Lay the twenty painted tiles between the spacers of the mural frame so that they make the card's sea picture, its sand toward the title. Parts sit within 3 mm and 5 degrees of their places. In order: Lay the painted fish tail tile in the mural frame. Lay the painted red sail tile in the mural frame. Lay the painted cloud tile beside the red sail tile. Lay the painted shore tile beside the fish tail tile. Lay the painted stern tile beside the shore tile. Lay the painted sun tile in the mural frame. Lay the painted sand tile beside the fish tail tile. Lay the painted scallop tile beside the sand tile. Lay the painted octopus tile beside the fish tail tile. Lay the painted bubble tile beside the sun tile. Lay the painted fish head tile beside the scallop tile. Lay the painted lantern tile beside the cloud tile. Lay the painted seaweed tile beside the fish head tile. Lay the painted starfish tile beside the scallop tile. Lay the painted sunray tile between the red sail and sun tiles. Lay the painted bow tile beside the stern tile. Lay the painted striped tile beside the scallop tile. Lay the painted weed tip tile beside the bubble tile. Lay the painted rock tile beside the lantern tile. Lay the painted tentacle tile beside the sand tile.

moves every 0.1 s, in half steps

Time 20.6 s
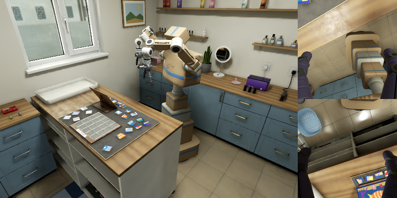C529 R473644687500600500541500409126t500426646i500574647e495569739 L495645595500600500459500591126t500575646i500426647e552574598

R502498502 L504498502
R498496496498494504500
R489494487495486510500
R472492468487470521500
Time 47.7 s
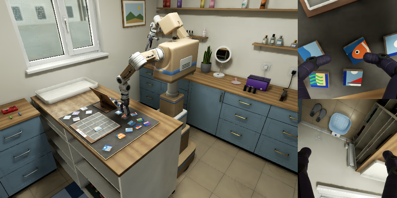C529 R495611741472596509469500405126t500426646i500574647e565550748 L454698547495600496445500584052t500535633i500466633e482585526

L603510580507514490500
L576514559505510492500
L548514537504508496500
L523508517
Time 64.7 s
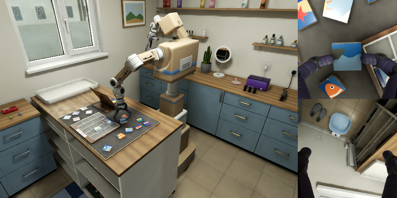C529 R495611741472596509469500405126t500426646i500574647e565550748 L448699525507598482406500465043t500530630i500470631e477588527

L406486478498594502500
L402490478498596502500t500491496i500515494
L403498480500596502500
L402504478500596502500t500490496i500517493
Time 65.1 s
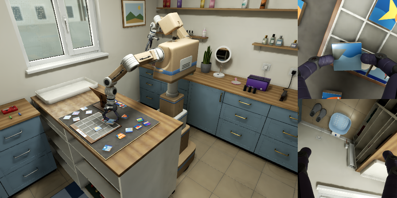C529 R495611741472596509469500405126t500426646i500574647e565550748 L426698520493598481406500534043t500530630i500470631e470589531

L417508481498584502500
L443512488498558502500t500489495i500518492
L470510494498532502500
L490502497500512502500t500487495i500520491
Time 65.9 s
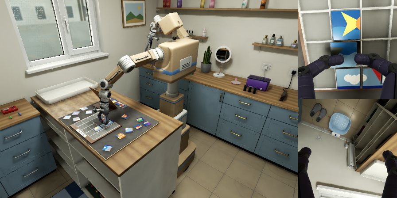C529 R495611741472596509469500405126t500426646i500574647e565550748 L414701518486598485425500567016t500520630i500487630e463592535

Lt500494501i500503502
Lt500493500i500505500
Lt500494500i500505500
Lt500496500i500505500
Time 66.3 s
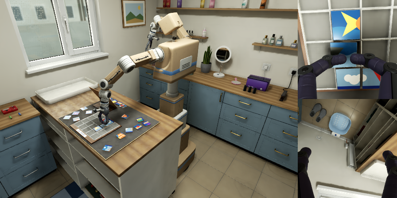C529 R495611741472596509469500405126t500426646i500574647e565550748 L414701518486598485425500566004t500512630i500492631e463592535

Lt500496500i500505500
L504494500502500498500t500507500i500490500
L506488496509500491500t500519501i500477500
L510484493517500485500t500522502i500475501
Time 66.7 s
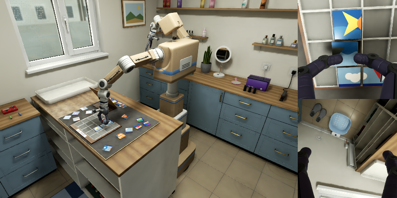C529 R495611741472596509469500405126t500426646i500574647e565550748 L415700517490599489425500566026t500523631i500480631e463593535

L512496493521500483500i500483500
L512506493519500483500
hold
L504498500502500498500t500500499
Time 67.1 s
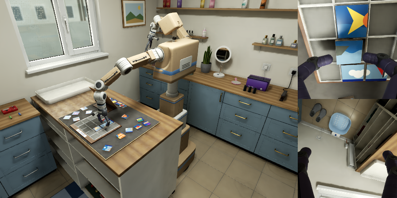C529 R495611741472596509469500405126t500426646i500574647e565550748 L416701516500600500425500566049t500533632i500468631e458597538

Lt500500498
hold
hold
hold
hold
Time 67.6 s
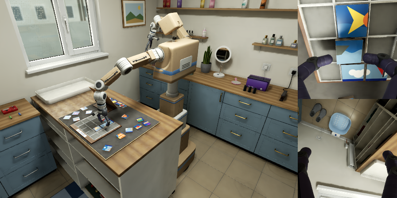C529 R495611741472596509469500405126t500426646i500574647e565550748 L416701516500600500425500566049t500533631i500468631e458597538

hold
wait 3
L502500500
L504506500
L504512502
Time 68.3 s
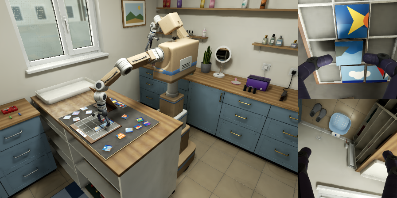C529 R495611741472596509469500405126t500426646i500574647e566550748 L417702516500600500425500566049t500533631i500468631e458598539

L504512502
L502510500
L502504500
L500498504
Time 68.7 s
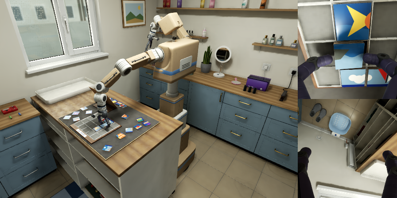C529 R495611741472596509469500405126t500426646i500574647e566550748 L416705516500600500425500566049t500533631i500468631e457599540

L496494506
L495496508
L495496510
L495496510
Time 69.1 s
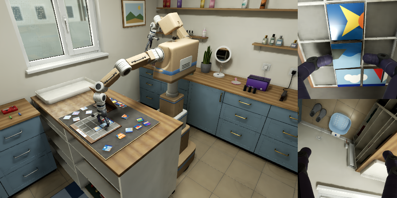C529 R495611741472596509469500405126t500426646i500574647e566550748 L414704518500600500425500566049t500533631i500468631e456600540

L496496506
L498496504
L500492502
L502486500
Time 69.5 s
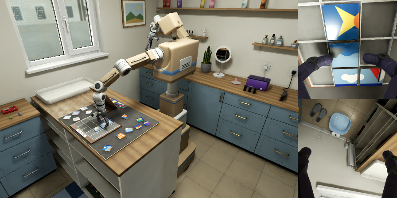C529 R495611741472596509469500405126t500426646i500574647e566550748 L413704519500600500425500566049t500533631i500468631e456600541

L504478500
L504476502
L504476502
L504478500
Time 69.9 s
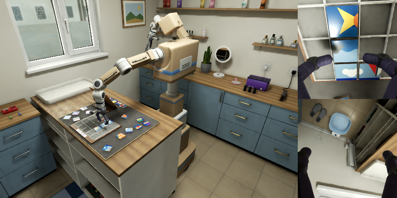C529 R495611741472596509469500405126t500426646i500574647e566550748 L414699519500600500425500566049t500533631i500468631e457598540

L504482502
L504486502
hold
hold
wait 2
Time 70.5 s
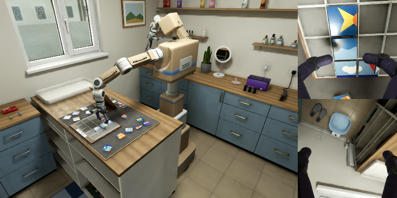C529 R495611741472596509469500405126t500426646i500574647e565550748 L414698519500600500425500566049t500533631i500468631e458597539

L504496500
L506496500
hold
hold
L506496502500498500500t500500501i500498502
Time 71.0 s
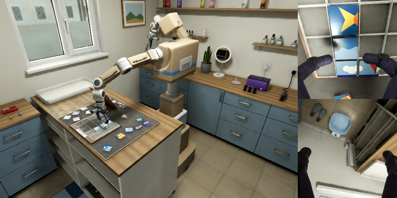C529 R495611741472596509469500405126t500426646i500574647e566550748 L414698519500600500425500566049t500533631i500468631e458597539

L515496515500492500500t500501502
L530496530500482500500
L554496559500464500500t500501502
L573496584502446500500i500500501e552474465
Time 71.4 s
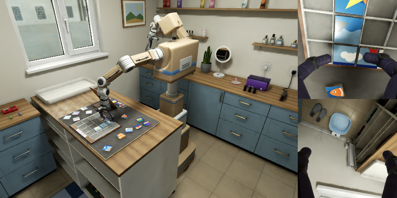C529 R495611741472596509469500405126t500426646i500574647e566550748 L422698528500600499413500550052t500535633i500466633e463592535

L580496597502440500500e550486469
L581498603502438500500
L579498605502438500500
L573498606502440498500
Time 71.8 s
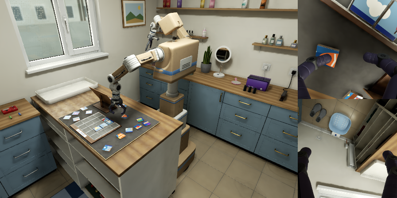C529 R495611741472596509469500405126t500426646i500574647e565550748 L438698550499600500400499506052t500535633i500466634e472589529

L569496612502438498500
L561496614502438498500
L548498619502438498500
L529500618502438498500
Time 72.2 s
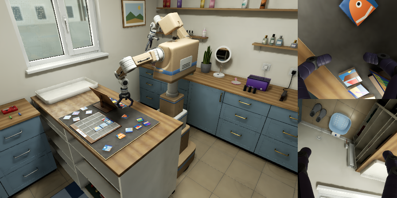C529 R495611741472596509469500405126t500426646i500574647e565550748 L449698575500600500408500462052t500535633i500466634e465593533

L493504613500438500500
L460508603500440500500
L454512569502454498500
L464512534502472500500
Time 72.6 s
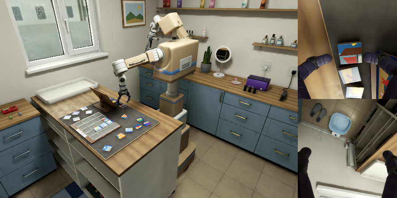C529 R495611741472596509469500405126t500426646i500574647e565550747 L442700593500600500429501430052t500535633i500466634e450601547

L483506509500486500500
L496500500
hold
hold
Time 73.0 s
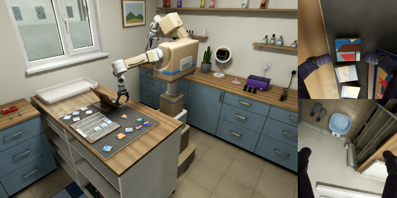C529 R495611741472596509469500405126t500426646i500574647e565550748 L440701594501600500431501427052t500535633i500466634e448602549

hold
hold
hold
L502496498
hold
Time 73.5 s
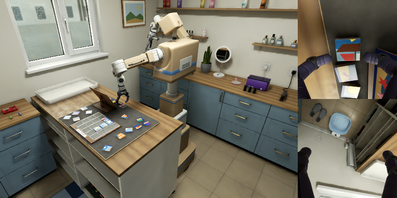C529 R495611741472596509469500405126t500426646i500574647e565550748 L440701594501600500431500427052t500535633i500466634e448602549

hold
hold
L500512502500500502500
L500524504
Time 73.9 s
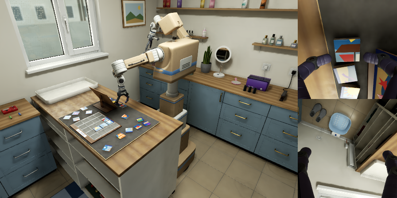C529 R495611741472596509469500405126t500426646i500574647e565550748 L440703594500600500431500427052t500535633i500466634e448603550

L500526502
L502520500
L504514500
L504508502t500495497i500505497
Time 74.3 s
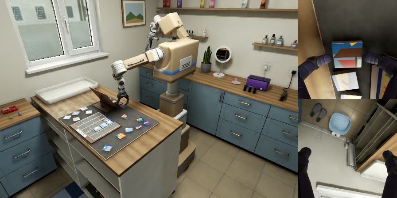C529 R495611741472596509469500405126t500426646i500574647e565550748 L440708594500600500431500427052t500534633i500466634e447605551

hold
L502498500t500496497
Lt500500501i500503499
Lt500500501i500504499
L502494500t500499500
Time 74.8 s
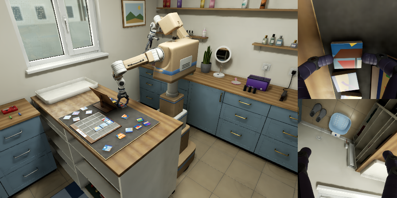C529 R495611741472596509469500405126t500426646i500574647e565550748 L439708594500600500431500427045t500531632i500470631e447605552

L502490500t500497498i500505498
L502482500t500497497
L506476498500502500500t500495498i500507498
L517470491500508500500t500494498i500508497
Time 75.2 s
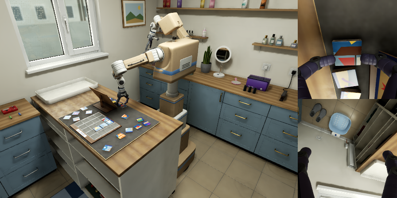C529 R495611741472596509469500405126t500426646i500574647e565550747 L440705594500600500431500428037t500528629i500474630e447604550

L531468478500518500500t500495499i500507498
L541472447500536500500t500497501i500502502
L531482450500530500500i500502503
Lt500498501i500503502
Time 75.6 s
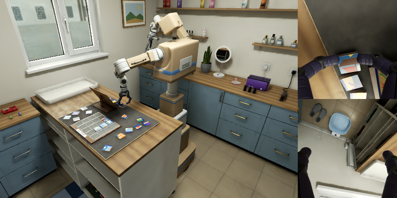C529 R495611741472596509469500405126t500426646i500574647e565550748 L446700586499600501418500442027t500523630i500479630e454599542

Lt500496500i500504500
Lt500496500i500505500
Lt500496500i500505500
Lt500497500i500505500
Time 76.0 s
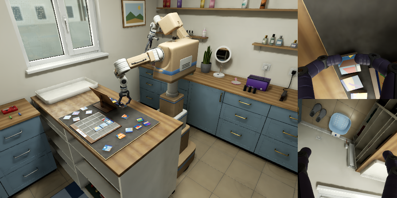C529 R495611741472596509469500405126t500426646i500574647e565550748 L446700586500600500418500443018t500519630i500485631e454599542

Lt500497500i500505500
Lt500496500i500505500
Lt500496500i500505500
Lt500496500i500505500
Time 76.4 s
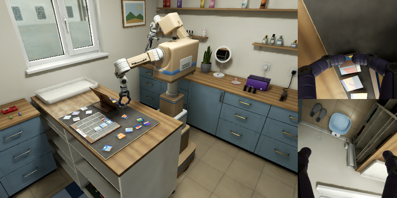C529 R495611741472596509469500405126t500426646i500574647e565550748 L446700586500600500418500442008t500515630i500490631e454599542

Lt500496500i500505500
Lt500496500i500504500
Lt500501500i500497500
L500496504500498500500t500514502i500482500
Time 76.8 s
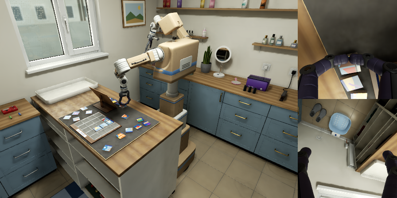C529 R495611741472596509469500405126t500426646i500574647e565550748 L446700586500600500418500442000t500511630i500494631e454599542

L495494512500492500500t500523503i500472503
L484498525500484500500t500520502i500476503
L474504538500474500500t500511501
L476504536498476500500
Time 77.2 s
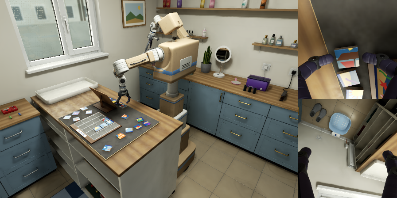C529 R495611741472596509469500405126t500426646i500574647e565550748 L442701591500600500426500433049t500534633i500468634e451601546

L484502525498482500500
L493498512
hold
hold
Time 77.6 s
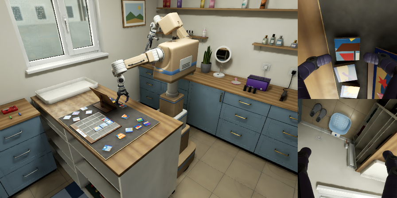C529 R495611741472596509469500405126t500426646i500574647e565550748 L440701594500600500431500427052t500535633i500466634e448603550

hold
hold
L502512502
L502526502502500502500
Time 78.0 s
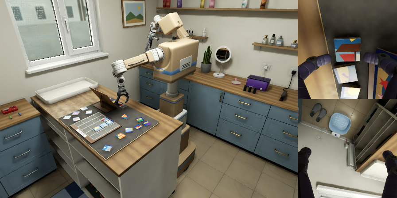C529 R495611741472596509469500405126t500426646i500574647e565550748 L440703594500600500431500428052t500535633i500466634e448603550

L502526500
L502520498
L504514498
L504508500t500494497i500505497
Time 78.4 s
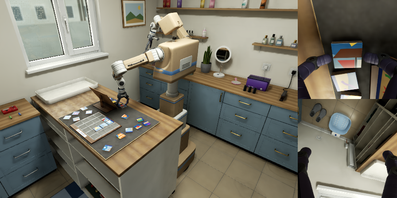C529 R495611741472596509469500405126t500426646i500574647e565550748 L439708594500600500431500428052t500534633i500466634e447605551

hold
Lt500496498
Lt500499500i500505499
Lt500492498i500516495
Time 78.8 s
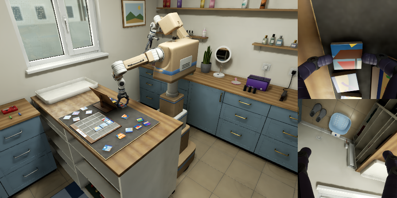C529 R495611741472596509469500405126t500426646i500574647e565550748 L440709594500600501431500428046t500531631i500469632e447605551

Lt500484494i500526488
Lt500482493i500527487
L502496500t500484493i500524488
L502492500t500482491i500525487
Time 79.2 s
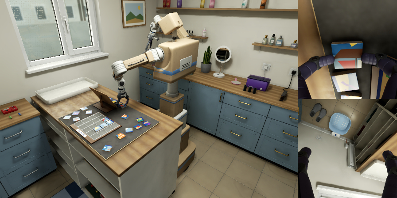C529 R495611741472596509469500405126t500426646i500574647e565550747 L440708594500600501431500428042t500530631i500471631e447605551

L502484500
L504474500t500482490i500526486
L517468491498508500500
L531468478498520500500
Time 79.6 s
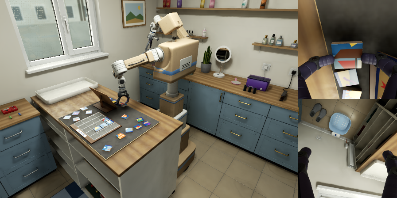C529 R495611741472596509469500405126t500426646i500574647e565550748 L442703593500600500428500431042t500530631i500471631e448603549

L543472443500538500500
L542476409500552500500
L513478393500558500500
L481482389500562500500
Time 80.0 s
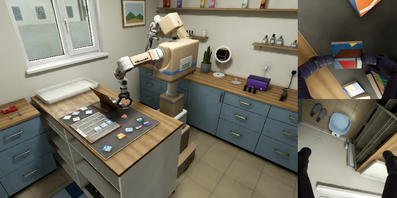C529 R495611741472596509469500405126t500426646i500574647e565550748 L446699573499600500407500462042t500530631i500471631e461594536

L451490395500562500500e550474465
L433494398500562500500
L426496406498562500500
L424496411498562500500
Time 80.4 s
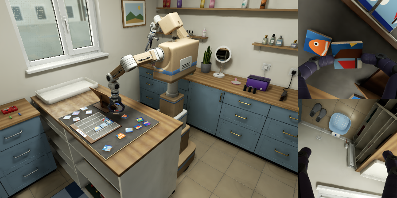C529 R495611741472596509469500405126t500426646i500574647e565550748 L431698552500600500400500508042t500530631i500471631e467590532

L421496415498562502500
L417496417498562502500
L415500421498560502500
L422506431498554502500
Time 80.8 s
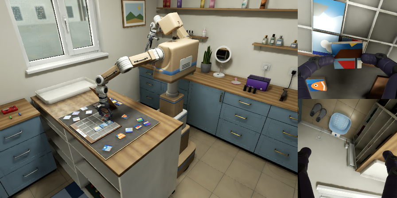C529 R495611741472596509469500405126t500426646i500574647e565550748 L413699534500600501414500550042t500530631i500471631e459594538

L436510446498544502500
L458512465498530502500
L479508479498516502500
L496500492498506502500
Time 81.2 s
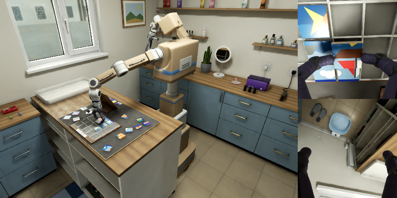C529 R495611741472596509469500405126t500426646i500574647e566550748 L404701527500600501425499566042t500530631i500471631e450604547

L502498500
hold
hold
L504502502
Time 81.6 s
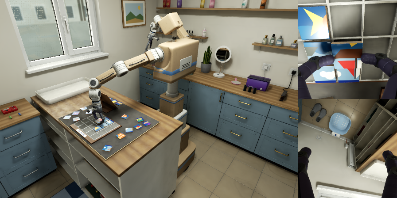C529 R495611741472596509469500405126t500426646i500574647e566550748 L404701527500600500425499566042t500530631i500471631e450605547

L504508504
L504510504
L506508502
L506506502
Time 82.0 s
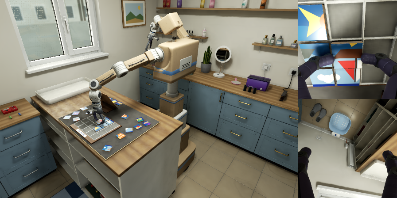C529 R495611741472596509469500405126t500426646i500574647e566550748 L404704527500600500425499566042t500530631i500471631e450606548

L504502502t500483491i500525488
Lt500492497i500512496
Lt500501500i500500501
Lt500503500i500498500
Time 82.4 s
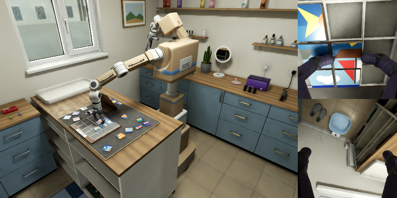C529 R495611741472596509469500405126t500426646i500574647e566550748 L404705527500600500425500566043t500530631i500471632e449607549

Lt500505500i500496501
Li500496501
Lt500502500i500498500
L506494500
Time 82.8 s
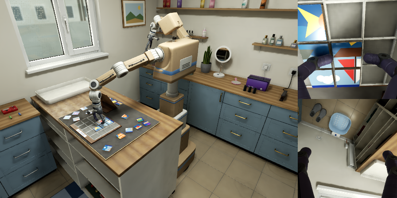C529 R495611741472596509469500405126t500426646i500574647e566550748 L404705527500600500425500566050t500535631i500468632e449607549

L506490500t500500501i500497502
L516482505t500501502i500498502
L531478514t500500502
L556476523500502500500
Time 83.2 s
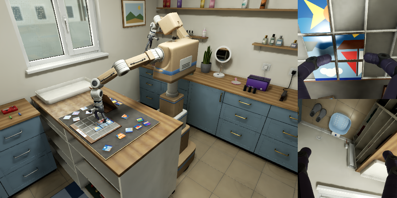C529 R495611741472596509469500405126t500426646i500574647e566550748 L408702529499600500425500566053t500535633i500466634e453601544

L578478535500504500500
L593480546500506500500e557446452
L600484556502506498500
L602490566502506498500
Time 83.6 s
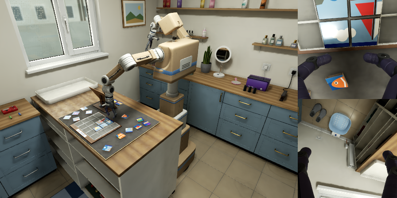C529 R495611741472596509469500405126t500426646i500574647e566550748 L428698539499600499428500569053t500535633i500466634e465589533

L599494572502506500500
L593498580502506500500
L580498591502506498500
L563498602502506498500
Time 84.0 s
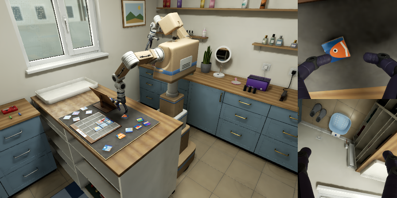C529 R495611741472596509469500405126t500426646i500574647e565550748 L446698557499600499431500572052t500535633i500466634e470585531

L541498612502506498500
L517498615502506498500
L489498613500506498500
L467496610500506500500
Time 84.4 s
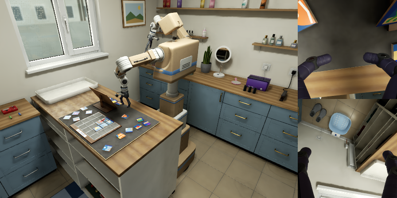C529 R495611741472596509469500405126t500426646i500574647e565550747 L447698582500600500434500575052t500535633i500466634e458594538

L448496603500506500500
L436498598500506500500
L428496591500506500500e443540584
L421498585500506502500e449528587
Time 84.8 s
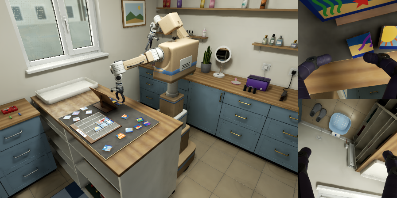C529 R495611741472596509469500405126t500426646i500574647e565550748 L432698603500600500437500578052t500535633i500466634e445605554

L415504581500506502500e456524591
R504498500 L422510569500506502500
L445512546500504502500
L468512526
